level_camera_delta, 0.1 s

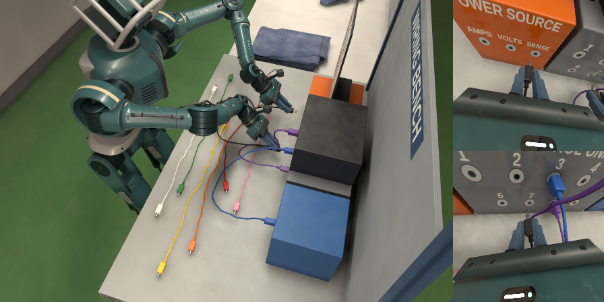R 211 1096 960, 69 59 -42, -27 -33 -90, 17. L 270 1064 1132, 75 62 -21, -28 2 -96, 17. Base. Camera 1166, 2 76 65, 100 -3 0

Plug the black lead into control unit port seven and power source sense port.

R515509486500500500484 L510506490499502500484 B500500500
